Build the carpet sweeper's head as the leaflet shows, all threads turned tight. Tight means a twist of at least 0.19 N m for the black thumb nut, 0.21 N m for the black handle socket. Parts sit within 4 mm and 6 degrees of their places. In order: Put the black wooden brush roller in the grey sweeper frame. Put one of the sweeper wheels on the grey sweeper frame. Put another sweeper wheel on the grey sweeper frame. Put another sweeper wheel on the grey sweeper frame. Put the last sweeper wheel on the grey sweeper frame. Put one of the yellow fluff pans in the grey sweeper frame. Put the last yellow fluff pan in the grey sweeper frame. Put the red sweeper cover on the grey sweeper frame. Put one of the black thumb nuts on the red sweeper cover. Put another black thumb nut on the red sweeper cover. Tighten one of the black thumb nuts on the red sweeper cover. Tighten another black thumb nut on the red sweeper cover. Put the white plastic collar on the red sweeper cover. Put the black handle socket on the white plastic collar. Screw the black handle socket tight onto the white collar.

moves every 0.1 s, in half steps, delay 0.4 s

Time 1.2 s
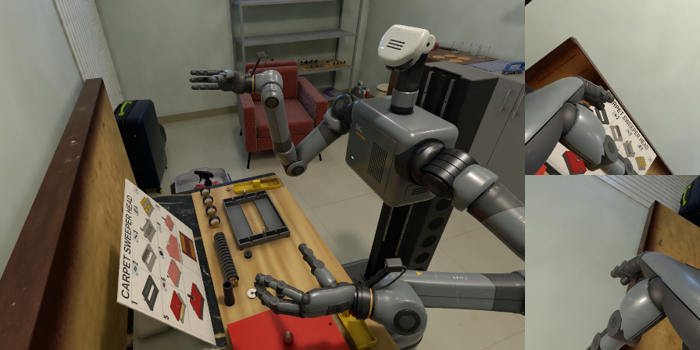C534 R451563487421484440438512578096t517487622i529606624m506607625r482607621e527655506 L506614345432489573573501568096t517513622i529394624m506393625r482393621e645622339

hold
R500496500 L500494500
R500482500e500482500 L500482500e500482500
R500466500e502466501 L500466500e500464500
R502452501e498454499 L502454501e500456500
R502446501e491450497 L502446501e501454498
R499452502e494454498 L500452500e500456500
R499458502e500458500 L498458499e500458500
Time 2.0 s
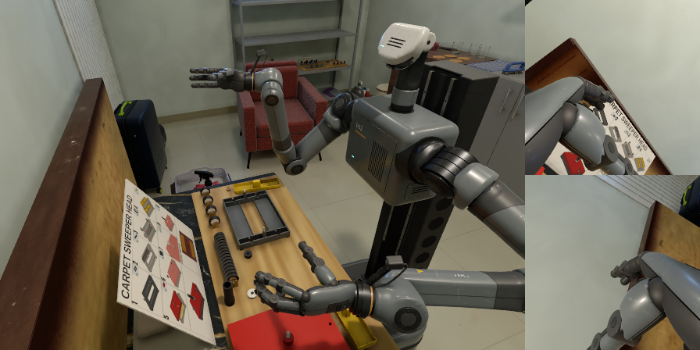C534 R451559486421484440438512578096t517487622i529606624m506607625r482607621e527651506 L506609345432489573573501568096t517513622i529394624m506393625r482393621e645618339

R500460500e502460501 L500460500e500460500
R500458500e500458500 L500458500e500458500
R500464500e504462501 L500462500e500460500
R500476500e511472504 L500474500e499466502
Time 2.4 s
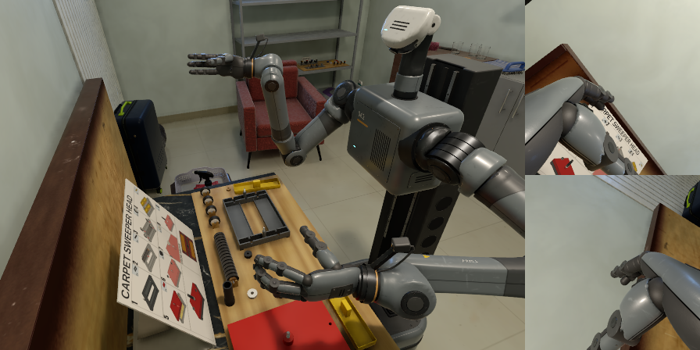C534 R451549487421484440438512578096t517487622i529606624m506607625r482607621e525641505 L506599345432489573573501568096t517513622i529394624m506393625r482393621e645608339

R500490500e510488501
hold
hold
hold
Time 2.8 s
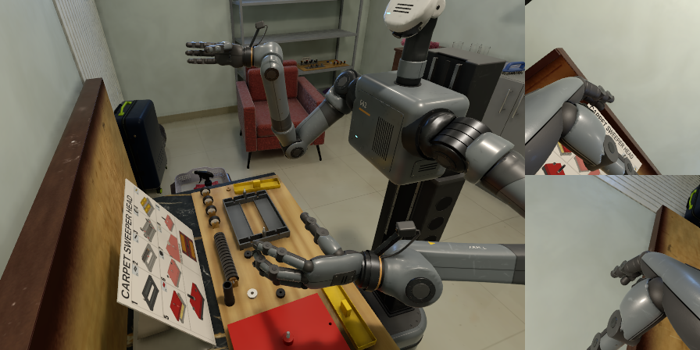C534 R451541487421484440439512578096t517487622i529606624m506607625r482607621e526633506 L506591345432489573573501568096t517513622i529394624m506393625r482393621e645600339

hold
B498500498
B488500490
B472501476
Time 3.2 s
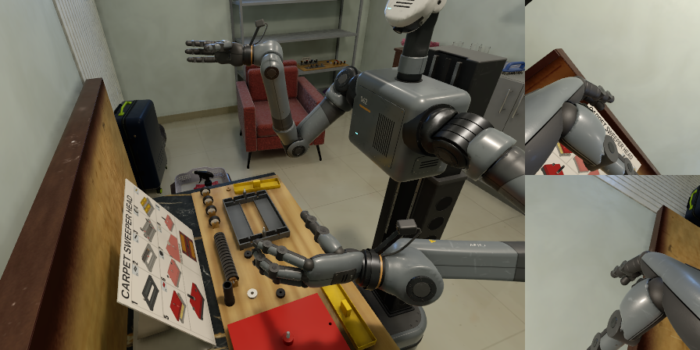C534 R451541487421484440438512578096t517487622i529606624m506607625r482607621e527633506 L506591345432489573573501568096t517513622i529394624m506393625r482393621e645599339

R511496506 L507496504 B459501463
B455502460
L507494506 B459501465
B471501476
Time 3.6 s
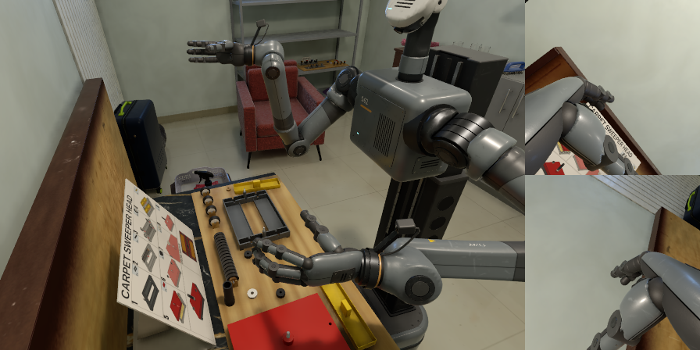C534 R456542492419485443441512580096t517487622i529606624m506607625r482607621e534633509 L507592348434489575575501566096t517513622i529394623m506393625r482393621e647599339

L491506494
R485504493 L491506492
hold
hold
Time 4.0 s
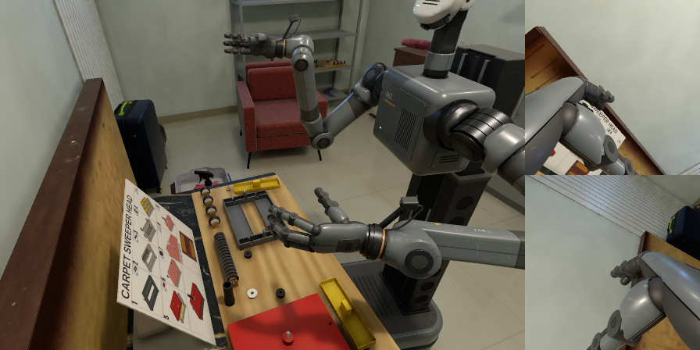C534 R481540513414483452449512585096t517487622i529606623m506607625r482607621e557633521 L515590365443488581582502558096t517513622i529394623m506393625r482393621e650600340

hold
hold
hold
hold
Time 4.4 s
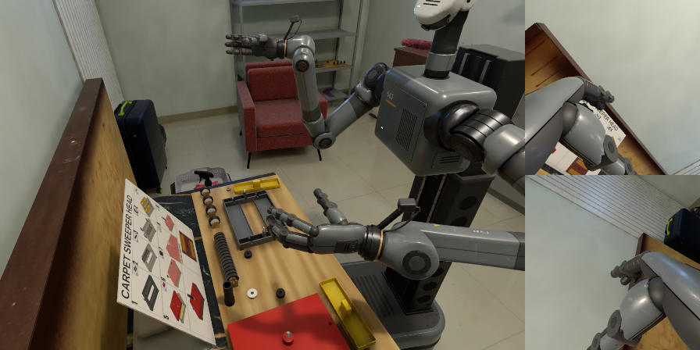C534 R478541512414484451449512585096t517487622i529606623m506607625r482607621e556633520 L514592364443489581581501558096t517513622i529394623m506393625r482393621e651599340

hold
hold
hold
Lr500502501
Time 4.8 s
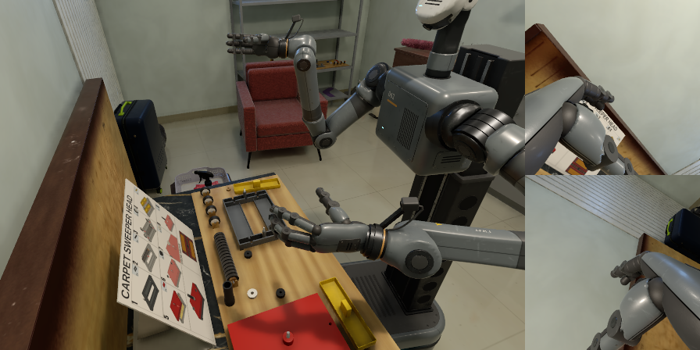C534 R479541512414484451449512585096t517487622i529606623m506607625r482607621e556633520 L514591364442489581581501558096t517513622i529394623m506393625r482393621e651599340

Lr502525501
Lr505554485
Lr504559459
Lr502538447
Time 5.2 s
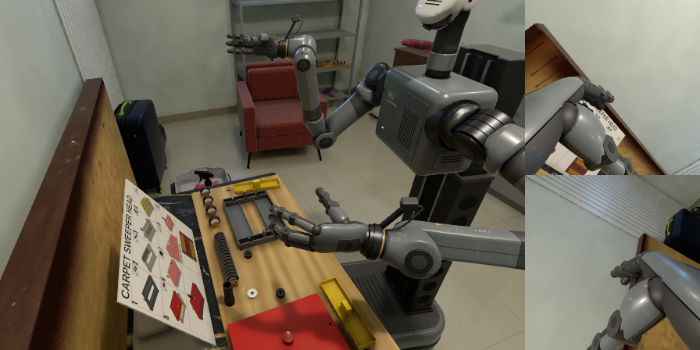C534 R479541512414484451449512585096t517487622i529606623m506607625r482607621e556633520 L515591364443489581581501558096t517513622i529394623m506393625r482393621e651599340

hold
hold
Lr500500496
R500502500t500503501i500497501m500497500r500497500 L500502502t500497501i500503501m500503500
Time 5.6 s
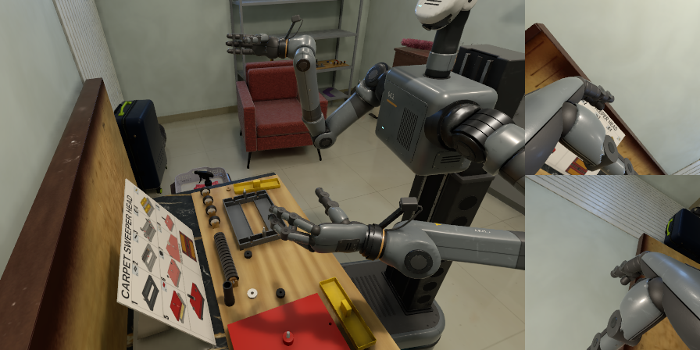C534 R479541512414484451449512585096t517487622i529606623m506607625r482607621e556633520 L514591364443489581582501558096t517513622i529394623m506393625r487455594e651599340

R502510502504496501500t500508502i499492501m500491500r501491500 L495508505496500499500t500492502i499508501m500509500r500500499
R507524505512488500500t500511501i499489501m500488500r501488500 L488518510487500495500t500488502i499511501m500512500
R514550511526476501500t500511501i499488500m500488500r501489500 L471538523471498490500t500490501i499512500m500512500
R519574516539464499500t500511500i499489500m500488500r501488500 L455558540458498486500t500489500i499511500m500512500
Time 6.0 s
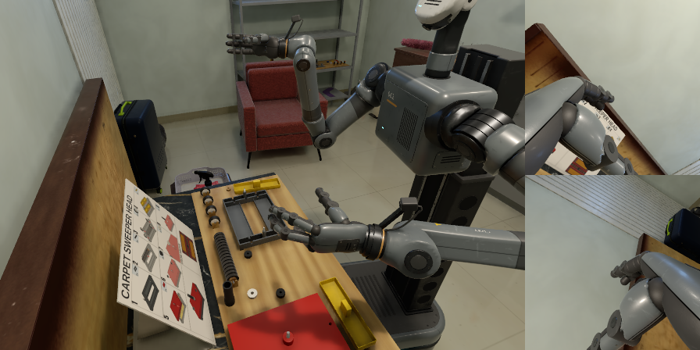C534 R479541512414484451449512585096t517488622i529605624m506606625r482606621e557633520 L514591364443489581582501558096t517512622i529395624m506394625r487460567e651600340

R522586521545454501500t500511500i499489500m500488500r501488500 L443568552447498481500t500491500i499511500m500512500
R527588520549450501500t500511500i499488500m500488500r501488500e616508615 L438574555441498478500t500490500i499512500m500512500
R527588518551450502500t500511500i499489500m500488500r501488500e613484620 L436576557437496477500t500490500i500504500m500505500
R528588516553448500500t500510500i499490500m500490500r501494500e597464609 L434578556437496479500i500504500m500505500
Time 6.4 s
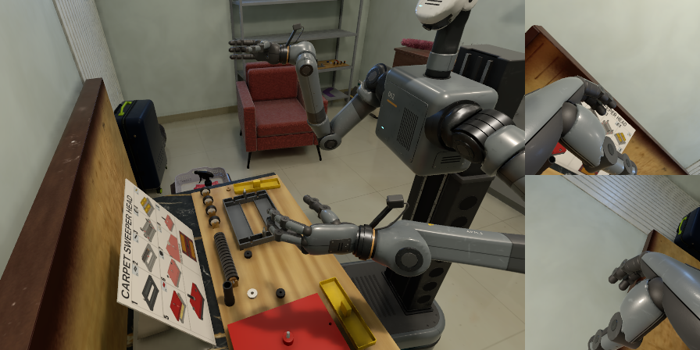C534 R482552513424494436436497577073t517501624i528590625m506591625r483591621e569639530 L508600369442508581581507558073t517499624i528410625m506409625r487460567e645603339

R528588516553448500500t500509500i500495500m500495500r500495500e574454590 L434578558437496479500t500499500m500502500
R526588513553450502500t500499500m500499500r500496500e547454570 L433580560437496478500t500496499i500506499m500505499r500500498
R524588513551450502500t500504499i500495499m500497499e523460551 L431580560439496478500t500498500i500501500m500501500r500499500
R524588511551448500500t500503500i500499500m500498500e503464539 L432580558439498478500t500496500i500502500m500502500
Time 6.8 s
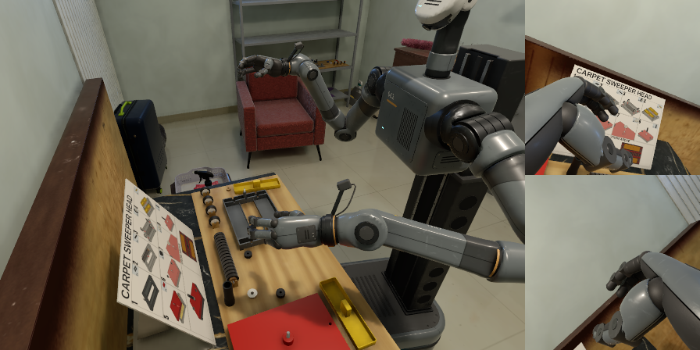C534 R488572516452522415413474543045t517515624i526576625m506576625r485577621e592638553 L494618381445551566582520553051t517487624i527419625m506419625r487460567e627613339

R527586509553448500500t500505500i500498500m500499500e490466531 L433580560439498478500t499500500i500499500m500499500r500500501
R527586509551450502500t500501500i500502500 L435580561439498478500t500501500i500499500m500499500
R523588509545456501500i500501500 L440578557445498481500t500501500
R517592505536466501500 L450568549454498485500
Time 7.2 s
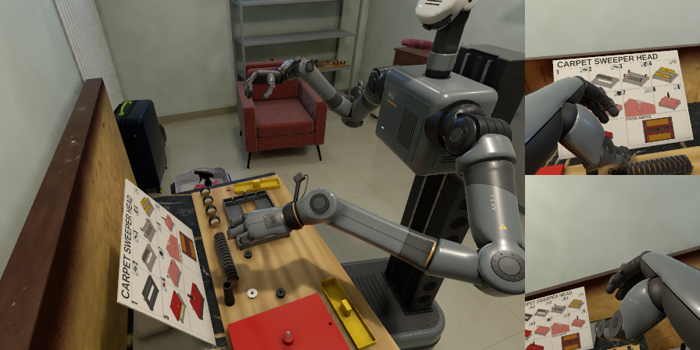C534 R495592518483554418406465496036t517519623i526571624m506573624r485573621e598629565 L480637393455583533585529544045t517484624i526422625m506422624r487459566e602618344

R512592502522480500500 L470546531471498490500
R506592499508492500500 L487524514487500495500
R504594499 L497508504496500499500
R502594498502500500500
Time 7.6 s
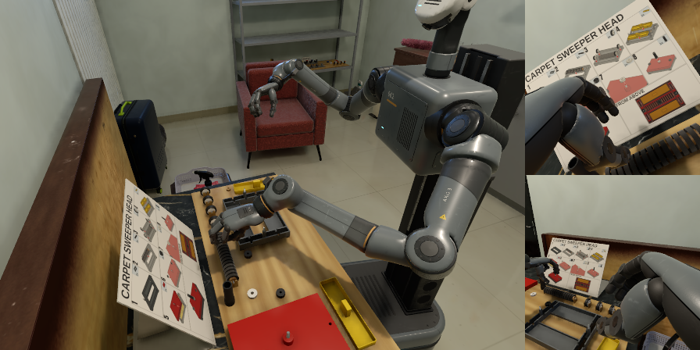C534 R501613520506578438414472457036t517521624i526573625m506573624r485573621e597624569 L467654403468594495589532532047t517485624i526422625m506421624r487460567e578621359

R500590500
R500582500
R500558500
R500530500500500500500
